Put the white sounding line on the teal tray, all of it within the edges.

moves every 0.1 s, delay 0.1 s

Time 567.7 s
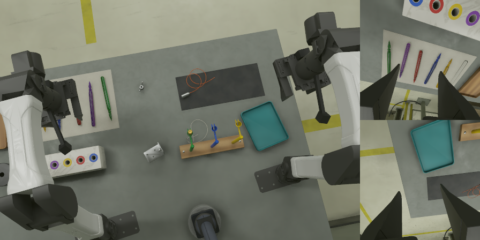C579 R582700309499600499404499470075 L418705289501600500405501469075

hold
R496498498501498500500
R490494496504496500495
R479488491507492502500
R465481485512487503497
R454475479515483505500
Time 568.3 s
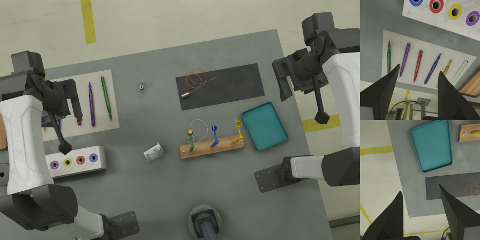C579 R579699308499600501406499467067 L418705289501600500405501469075

R447472475517480507496
R444473473517479509500
R443476471516480510497
R442480473515480512500
R440484475515480513496
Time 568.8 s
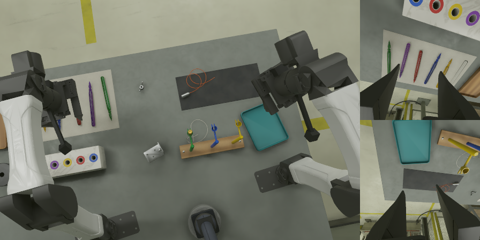C579 R562690300488598518417501444060 L418705289501600500405501469075

R440487477515481514500
R441491479515481515497
R442495480515481515500
R442499481515481516497
R440502482514481518500
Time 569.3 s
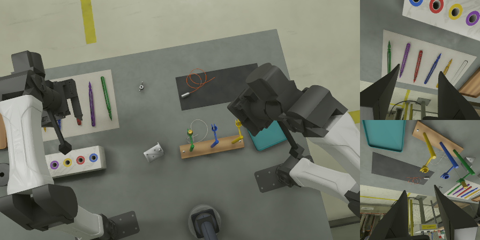C579 R543686291468591526435499424050 L418705289501600500405501469075

R438505483514481519496
R436507485513481520500
R435507486512481521500
R439506488511483520500
R446503490509485519500
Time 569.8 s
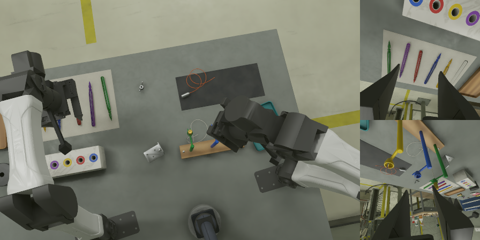C579 R526689283448582525456499410046 L418705289501600500405501469075

R458499494508489516500
R470496497506492512500
hold
hold
hold
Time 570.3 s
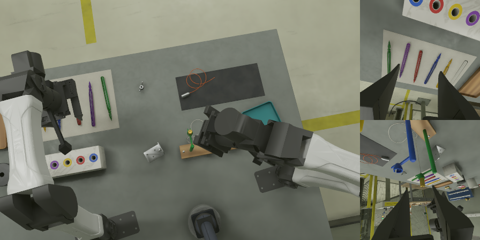C579 R515690281436573524465500406046 L418705289501600500405501469075

R491503499
R488508500501498502497
R482513501
R477518503501498501494
R473523505
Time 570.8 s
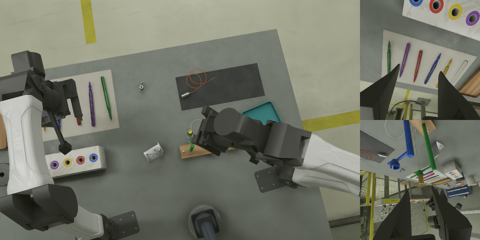C579 R512690281434571524465500406037 L418705289501600500405501469075

R472525506500499500494
R473522506
R475518506
R480513504
R486509502501499502500
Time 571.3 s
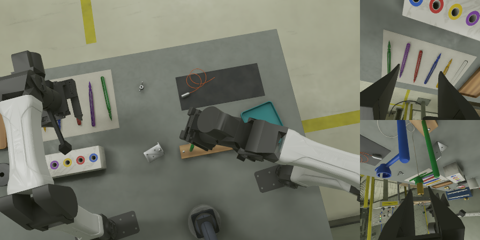C579 R505696283435572524466500406031 L418705289501600500405501469075

hold
R495505499501499501491
hold
hold
R498506499
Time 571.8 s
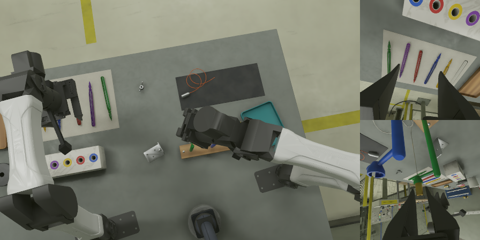C579 R503697283433570524466500406022 L418705289501600500405501469075

R498506499500499499478
hold
hold
hold
hold
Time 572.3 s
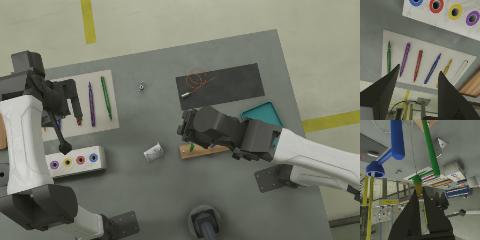C579 R503697283433570524466500406010 L418705289501600500405501469075

hold
hold
hold
hold
hold
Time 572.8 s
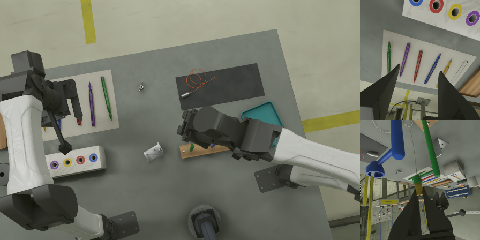C579 R503697283433570524466500406010 L418705289501600500405501469075

hold
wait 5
R499502499
R499496500
R499485500500500500500
R498471502
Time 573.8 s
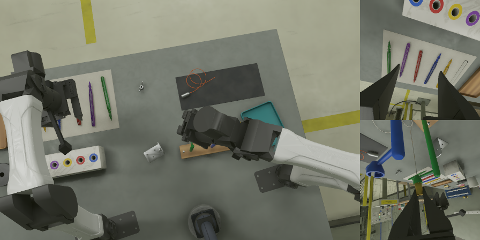C579 R503697283433570524466500406010 L418705289501600500405501469075

R497452509501502502500
R496434517502504506500
R495421528504508510500
R496414536506511512500
R496411541507512514500
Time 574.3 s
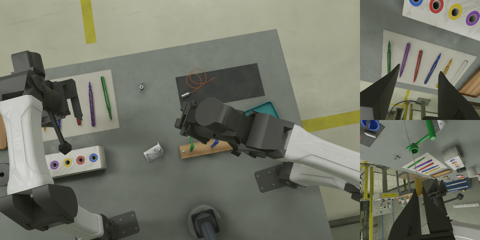C579 R500680287429564528463500407010 L418705289501600500405501469075

R495409540508511516500
R497408534509509518500
R501408527510507518500
R510407520511507519500
R520407515512507519500
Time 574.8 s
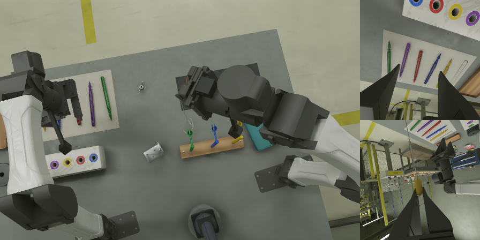C579 R498648299420544541454499411010 L418705289501600500405501469075

R535409514512509519500
R549416515513511518500
R563428514512514516500
R577439510511517513500
R588451502510519510500
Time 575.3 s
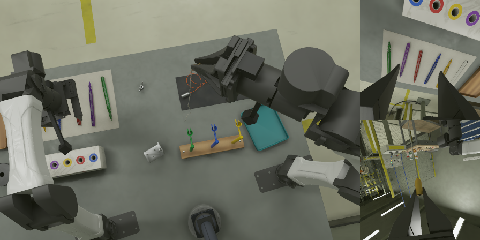C579 R508620305418520554445499417010 L418705289501600500405501469075

R594460496508522508500
R596473492506524505500
R594486489503526502500
R589496488501526499500
R582502488499526498500
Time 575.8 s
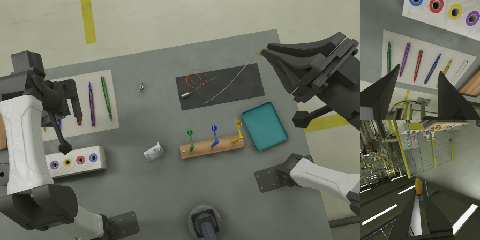C579 R537607305432506573427500432010 L418705289501600500405501469075

R573505488498525498500
R563505488497523498500
R551505488497519499500
R541503487498516499500
R529504490498511499500
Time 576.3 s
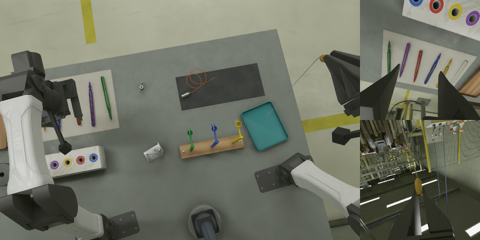C579 R560607303455507589411500455010 L418705289501600500405501469075

R518505491498506499500
hold
R507502494499502500500
hold
hold
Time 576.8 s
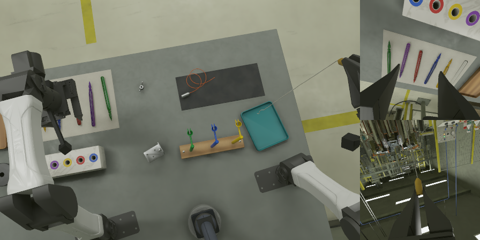C579 R566608302463509592407500463010 L418705289501600500405501469075

hold
hold
hold
hold
hold
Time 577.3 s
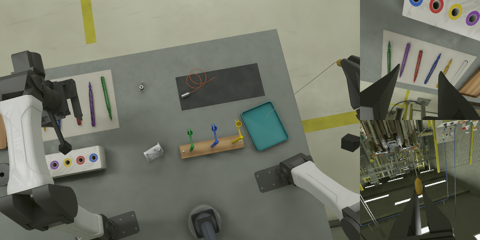C579 R565608301462509592408500462010 L418705289501600500405501469075

hold
hold
hold
hold
hold
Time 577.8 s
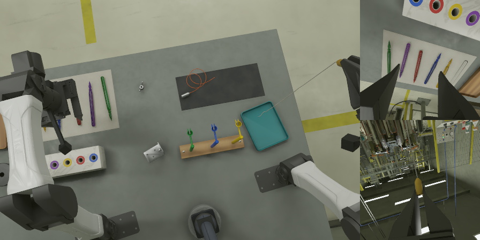C579 R565608301462509592408500462010 L418705289501600500405501469075

hold
hold
hold
hold
hold
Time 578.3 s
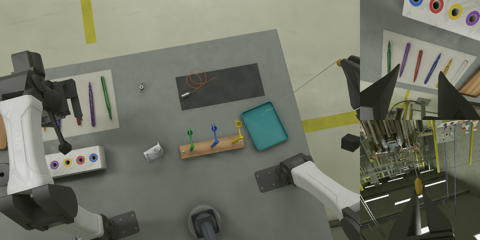C579 R565608301462509592408500462010 L418705289501600500405501469075

hold
hold
hold
hold
hold
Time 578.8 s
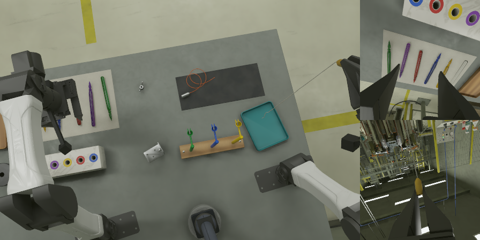C579 R565608301462509592408500462010 L418705289501600500405501469075

hold
hold
hold
hold
hold
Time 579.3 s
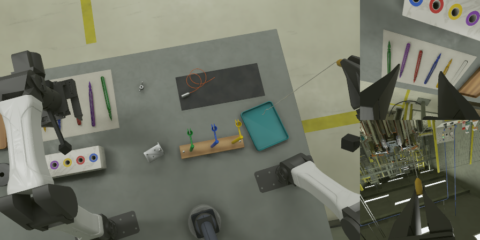C579 R565608301462509592408500462010 L418705289501600500405501469075

hold
hold
hold
hold
hold
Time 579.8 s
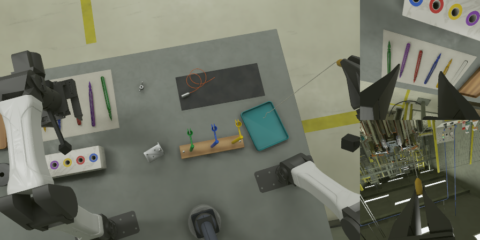C579 R565608301462509592408500462010 L418705289501600500405501469075

hold
hold
hold
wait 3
R503508494497500499500
R505518493493501498500
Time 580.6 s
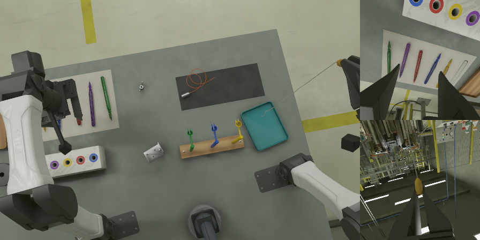C579 R565608301462509592408500462010 L418705289501600500405501469075

R507533490488501496500
R507547488483501494500
R508559490478502492500
R507565493476503492500
R504565499475502491500
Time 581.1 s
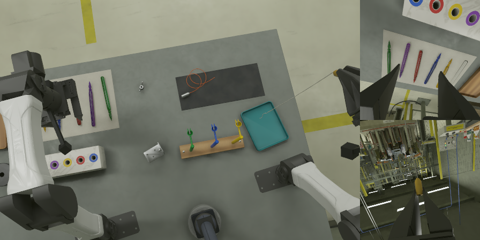C579 R567617300465520591407500464010 L418705289501600500405501469075

R498563503476500491500
R490559500477494491500
R484556494479490492500
R487555486479489492500
R494555479480492492500
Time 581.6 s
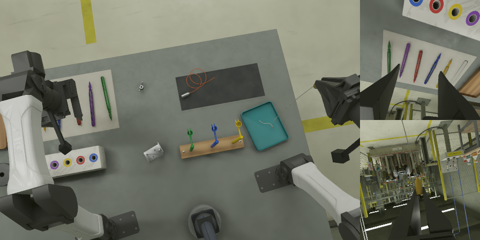C579 R566636300466544583408500461010 L418705289501600500405501469075

R508553478480499492500
R520550480480507492500
R527548492480513493500
R529546503481516493500
R521546514481512493500
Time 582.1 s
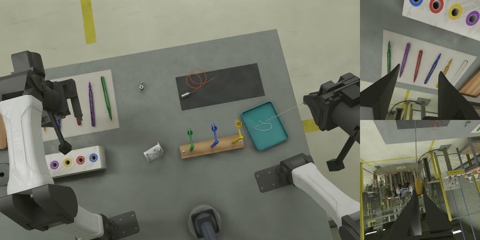C579 R569651296472563573407500464010 L418705289501600500405501469075

R508546521480505494500
R492546524480497494500
R480546523481492494500
R472545514482489495500
R469543503484488495500
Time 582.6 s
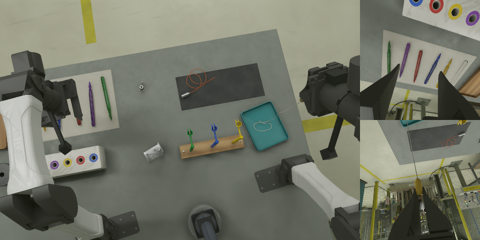C579 R571666302482579558405500470010 L418705289501600500405501469075

R474544492485491494500
R485544482485496494500
R500545479485501493500
R514546483484505493500
R524545493484506493500
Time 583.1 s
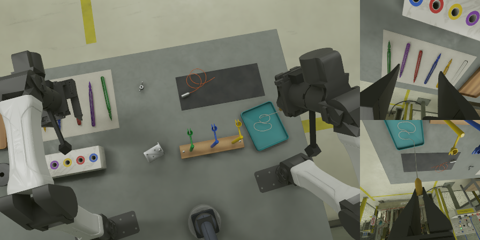C579 R564681299482590539409499459010 L418705289501600500405501469075

R528544503485505493500
R525543516485503494500
R515543525484500494500
R500544531484497495500
R487543531485497496500
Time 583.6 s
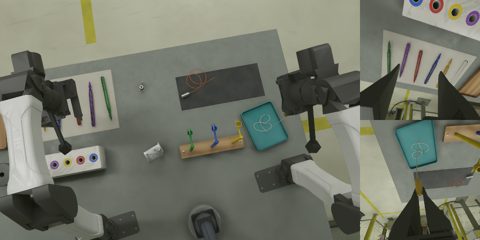C579 R572695299493597522406501467010 L418705289501600500405501469075

R477543522486497496500
R471544510486498496500
R472545494485499495500
R479547481484501494500
R494548476483502493500
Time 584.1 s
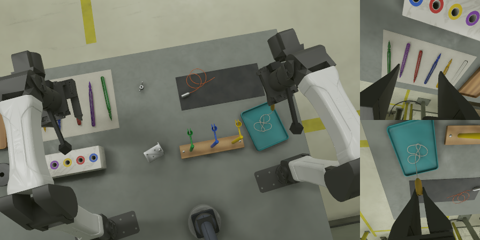C579 R565708305497600504408499462010 L418705289501600500405501469075

R508548477482503492500
R516548485482503492500
R519548494483502493500
R516546502486501494500
R512543506489500496500
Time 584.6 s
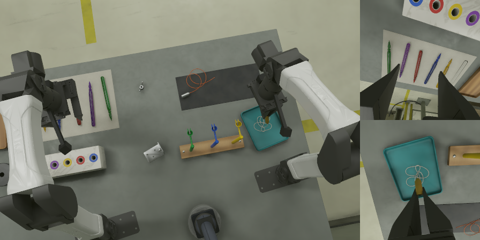C579 R567723298506598483406500465010 L418705289501600500405501469075

R508538507
R505533505
R504525503
R503517502
hold
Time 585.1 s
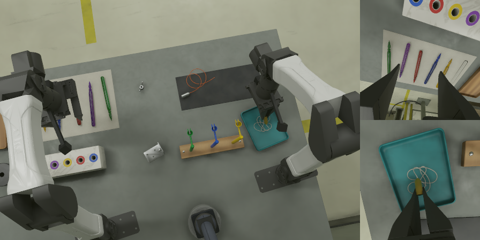C579 R569733299508597475406499465010 L418705289501600500405501469075

hold
hold
hold
R503506499
R503508499499499499512
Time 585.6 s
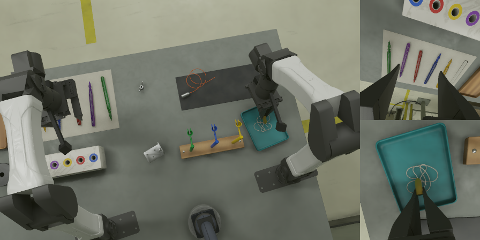C579 R569734300508597477406499465010 L418705289501600500405501469075

hold
hold
hold
R503505498499500499505
R503499498
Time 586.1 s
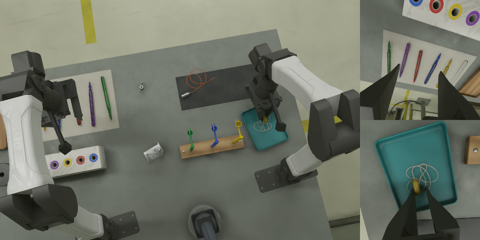C579 R569735300508597477406499465027 L418705289501600500405501469075

R502491497499500499511
R502479497500500499500
R502466496502499500513
R503454495508500502500
R503445495516500505511
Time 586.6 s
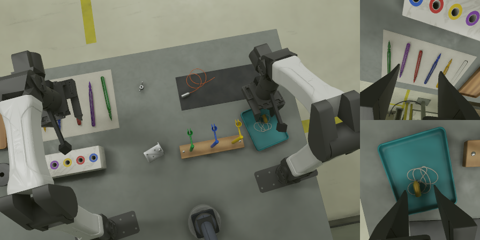C579 R569733299508597476407499465051 L418705289501600500405501469075

R505442491521500507500
R508444486522500508509
R508450483521500507500
R509458481518500506503
R508467482513499505500
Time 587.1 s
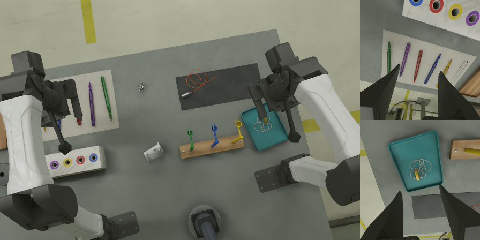C579 R569714298499600502406500465074 L418705289501600500405501469075

R507476484509499503500
R506486487
hold
R503497494500500500500
hold
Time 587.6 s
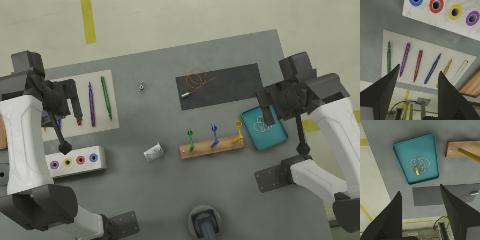C579 R571707295495599513407500464074 L418705289501600500405501469075

hold
hold
hold
hold
hold
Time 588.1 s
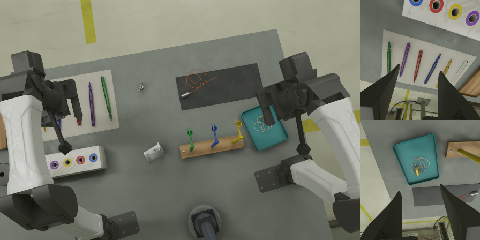C579 R571707294495599513407500464074 L418705289501600500405501469075

hold
hold
hold
hold
hold
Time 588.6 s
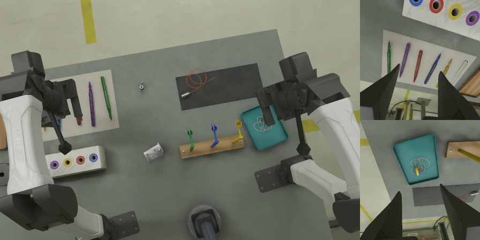C579 R571707294495599513407500464074 L418705289501600500405501469075

done
